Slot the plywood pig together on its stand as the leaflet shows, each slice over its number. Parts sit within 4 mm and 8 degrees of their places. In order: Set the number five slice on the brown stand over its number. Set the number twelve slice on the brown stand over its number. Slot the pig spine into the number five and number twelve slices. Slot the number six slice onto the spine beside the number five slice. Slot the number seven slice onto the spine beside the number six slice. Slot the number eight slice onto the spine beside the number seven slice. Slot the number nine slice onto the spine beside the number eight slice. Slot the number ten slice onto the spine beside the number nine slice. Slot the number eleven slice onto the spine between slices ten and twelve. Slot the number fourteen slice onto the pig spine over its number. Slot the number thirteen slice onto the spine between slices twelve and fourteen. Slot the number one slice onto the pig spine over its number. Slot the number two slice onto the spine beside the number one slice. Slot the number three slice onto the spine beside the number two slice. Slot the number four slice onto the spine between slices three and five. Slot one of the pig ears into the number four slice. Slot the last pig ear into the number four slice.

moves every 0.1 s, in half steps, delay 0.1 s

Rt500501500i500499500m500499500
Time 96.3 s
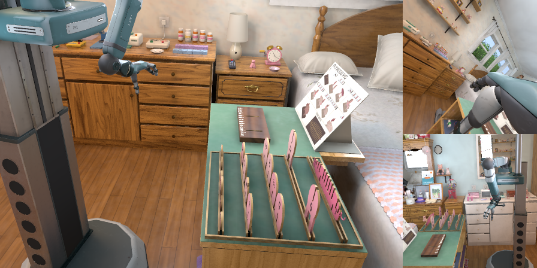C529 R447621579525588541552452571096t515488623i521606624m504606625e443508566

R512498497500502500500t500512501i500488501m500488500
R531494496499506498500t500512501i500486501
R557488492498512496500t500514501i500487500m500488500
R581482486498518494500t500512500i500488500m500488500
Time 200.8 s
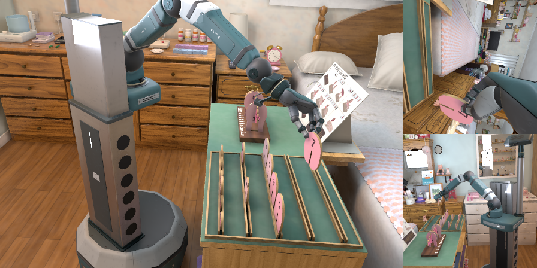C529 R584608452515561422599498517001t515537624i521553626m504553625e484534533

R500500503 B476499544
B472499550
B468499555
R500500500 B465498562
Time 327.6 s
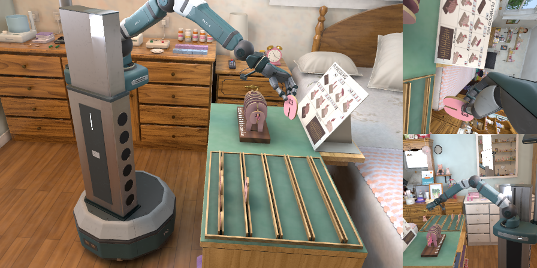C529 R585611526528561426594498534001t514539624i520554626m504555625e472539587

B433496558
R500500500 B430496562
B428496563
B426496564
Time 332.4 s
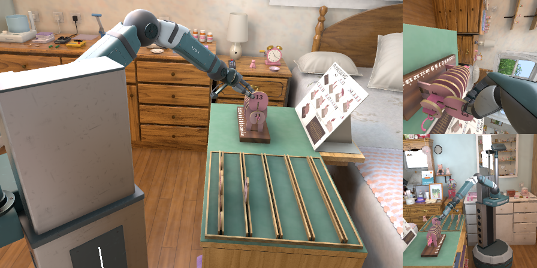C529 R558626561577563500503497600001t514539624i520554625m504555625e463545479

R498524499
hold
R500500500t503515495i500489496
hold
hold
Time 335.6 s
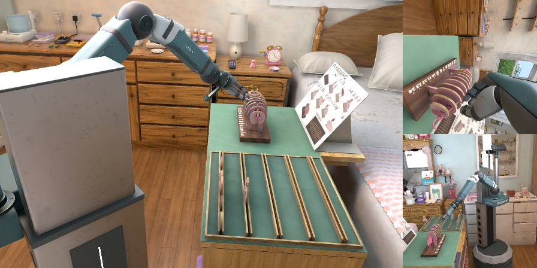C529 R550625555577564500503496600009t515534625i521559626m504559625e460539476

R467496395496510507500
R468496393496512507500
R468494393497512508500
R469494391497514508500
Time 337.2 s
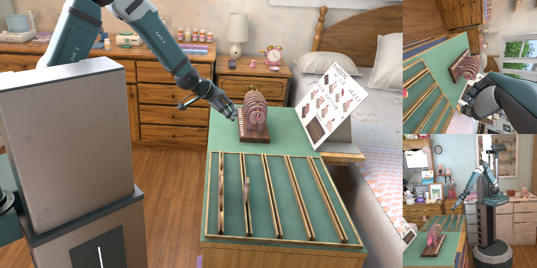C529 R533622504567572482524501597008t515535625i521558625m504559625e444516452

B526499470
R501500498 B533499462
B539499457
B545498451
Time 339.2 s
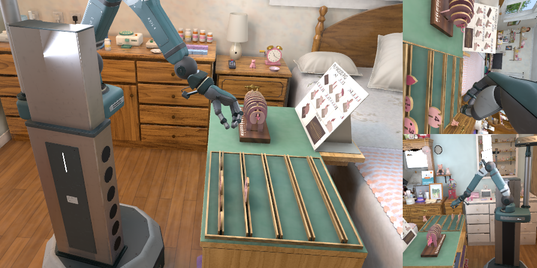C529 R531622488523572435594501534008t515535625i521558625m504559625e437516533

B561495432
B557496437
B552496442
B546497449
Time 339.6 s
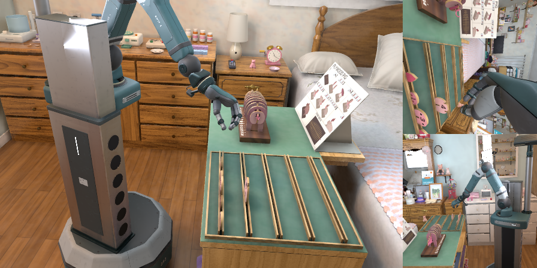C529 R528622485509572431599501514008t515535625i521558625m504559625e446516549

B541497455
R500500500 B535498463
R501500501 B529498472
B522499479
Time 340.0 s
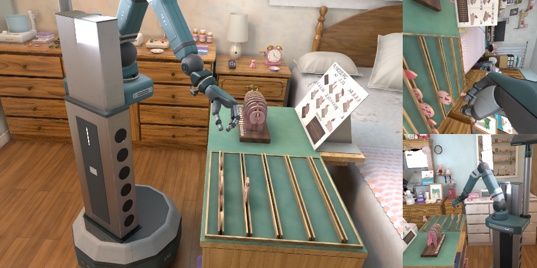C529 R526622483499572431600501499008t515535625i521558625m504559625e454516558

B515499487
R500500500 B508499493
hold
hold
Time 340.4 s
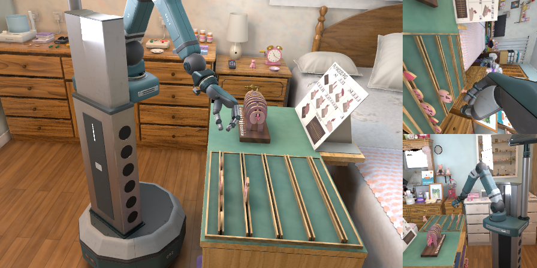C529 R526622484496572431600501495008t515535625i521558625m504559625e458516562

hold
hold
hold
hold
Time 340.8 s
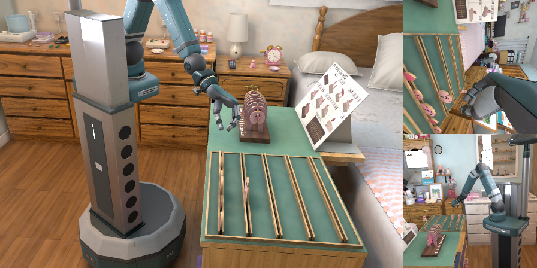C529 R526622484496572431600501495008t515535625i521558625m504559625e458516562

hold
hold
R500518500t500495500i500505501m500505500 B500500500
R500540500t500492500i500508501m500508500
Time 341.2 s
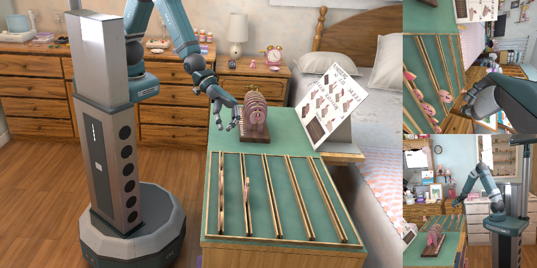C529 R526622484495572431600501495008t515535625i521558625m504559625e458516562

R500564500
R501580499i500504500
R499590499
R499590499
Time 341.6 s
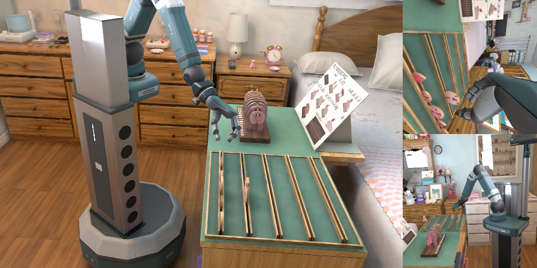C529 R526634484495572431600501495023t515528625i521566626m504566625e464521556

R500590500
R501584501499500499500
R501570501
R500552500
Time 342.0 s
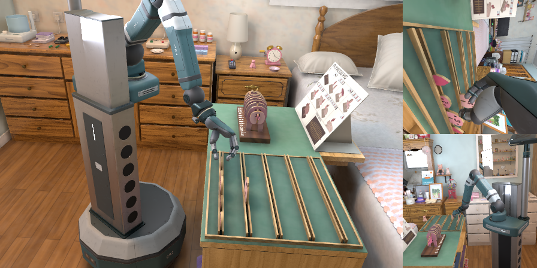C529 R526652483495572431600501495024t515527625i521567626m504567625e473532546

R500528500
hold
hold
R500500503
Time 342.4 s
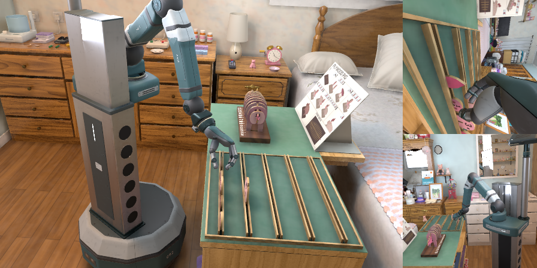C529 R526660483496572431600501495024t515527625i521567626m504567625e476537543

R501502501t500507500i500494500m500495500
R500514500
R499524501t500507500i500494500m500495500
R499528501t500506500i500493500m500495500
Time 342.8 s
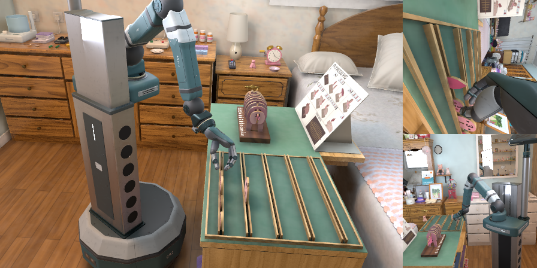C529 R526661484496572431600501495014t515533625i521561626m504563625e476538542

R501522501t500505500i500494500m500495500
R501514501t500505500i500493500m500495500
Rt500506500m500495500
Rt500501499i500498499m500495500
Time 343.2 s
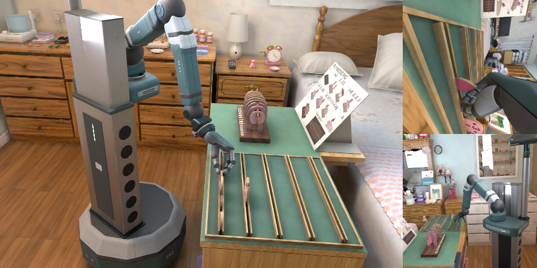C529 R526665484496572431600501495003t515538625i522556627m504557625e478542540

Rt501506498i499494498m500499499
Rt501512496i499490497m500498498
Rt502518494i499487496m500497498
R499500501t502519493i499486494m500495497
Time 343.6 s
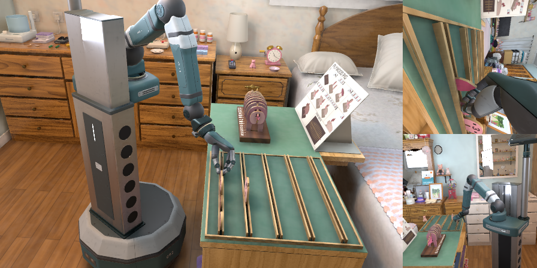C529 R526665484496572431600501495001t515539625i522555627m504556625e478542540

Ri498486494
hold
Rm500495498
R500490500
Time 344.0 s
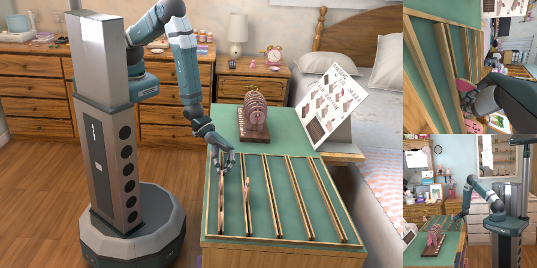C529 R526665484496572431600501495001t515539625i521555626m504556625e478542540

R500478500499498501500
R500460500
R500446500
R499424499
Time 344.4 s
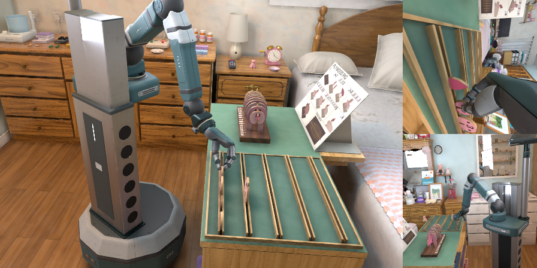C529 R526660484496572430600501496001t514539625i521555626m504556625e477538542

R501408499
R514402499
R533408500501496499500
R561428499501492499500
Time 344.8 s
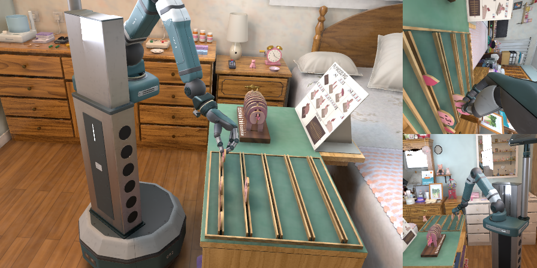C529 R528641484497572430600501496001t514539625i521555626m504556625e469527551

R585452499500490500500
R598466497499488499500
R600474500500488497500
R602476501500490497500
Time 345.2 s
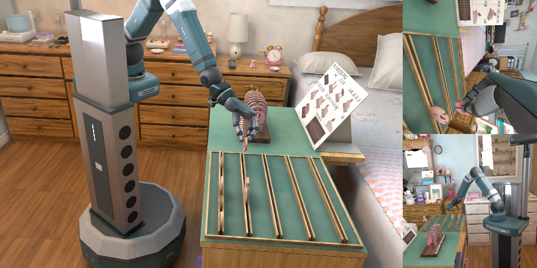C529 R546631483502572430600500504001t514540625i521555626m504556625e470525555

R603476500500490497500
R603478500499490499500
R603480500499490499500
R603480500498490496500
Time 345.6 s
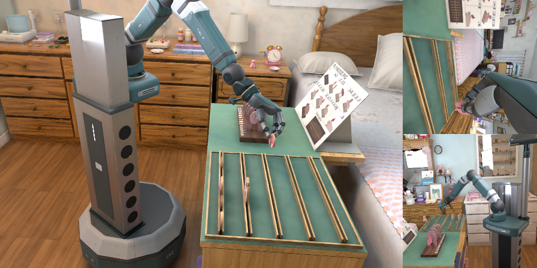C529 R567626483508572431599500511001t514540625i521555626m504556625e478530554

R606482500498492496500
R605484498500492497500
R605484498499492499500
R602484498499492499500
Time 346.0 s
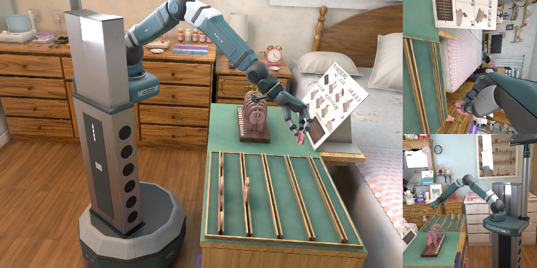C529 R588623481513571431599498517001t514540625i521555626m504556625e487540553

R602484498500492497500
R589488498500494497500
R569492498
R538494500
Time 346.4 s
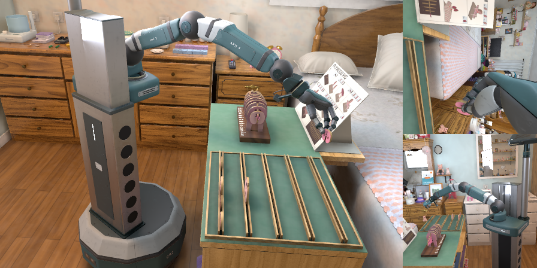C529 R608620481516571432598498521001t514540625i521555626m504556625e497556551

R516498501499498499500
hold
hold
R500500500499500499500 B500500501
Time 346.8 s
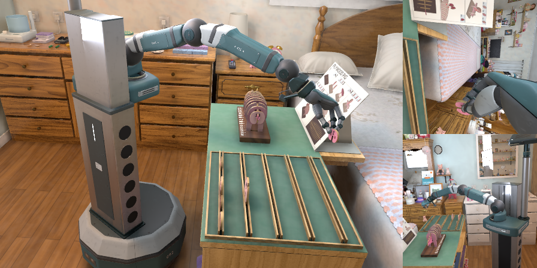C529 R611619481517571432598498522001t514540625i521555626m504556625e500562550

B496500508
B489500521
R499498501 B481499535
R499498501 B474499548
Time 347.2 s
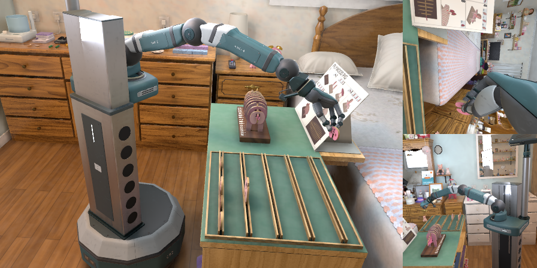C529 R614620487520571432596497526001t514540625i521555626m504556625e499561551

B469499558
R500500500500500500500 B465498566
B461498573
R500500503 B460497575
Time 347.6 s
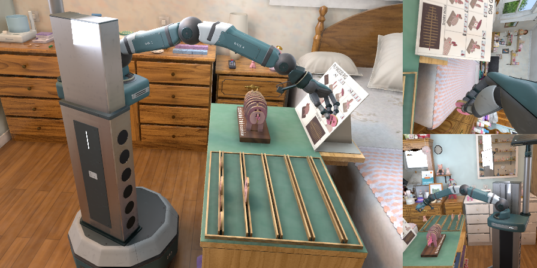C529 R619619512532571437590497543001t514540625i521555626m504556625e496561554

B461498574
B464498569
B468498561
B474499552
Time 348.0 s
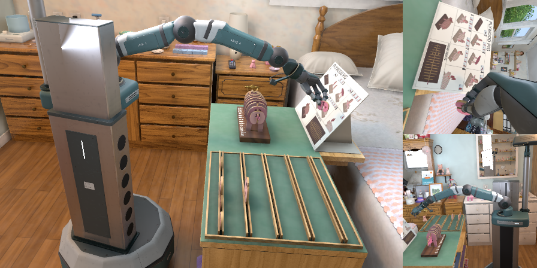C529 R620619541545571445579497561001t514540625i521555626m504556625e490561557

R500500500 B480499537
B488499524
R499500498
R502500499
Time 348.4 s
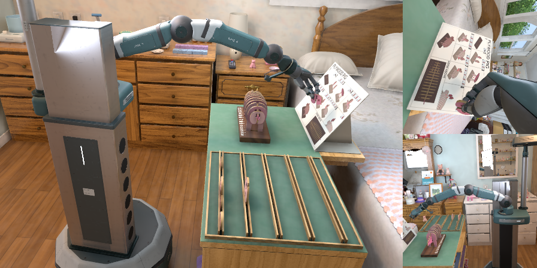C529 R618619554550571450573497568001t514540625i521555626m504556625e487561558

hold
R499500498
hold
hold
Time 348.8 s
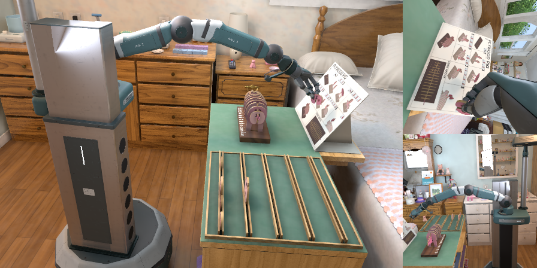C529 R618619554550571449573497568001t514540625i521555626m504556625e487561558

hold
hold
B500500500
B497500504
B491500512
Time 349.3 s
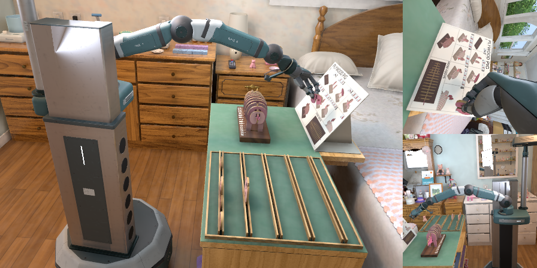C529 R618619554550571450573497568001t514540625i521555626m504556625e487561558

B482500524
R500498500 B473499534
B464499544
R498500500 B457498553
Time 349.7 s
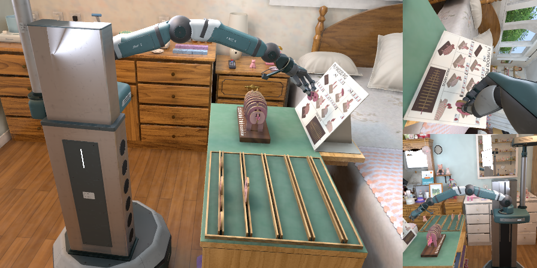C529 R616619563553571453568497573001t514540625i521555626m504556625e484561557

R498500500 B452498562
B447497570
B443496576
R500500500 B440496580
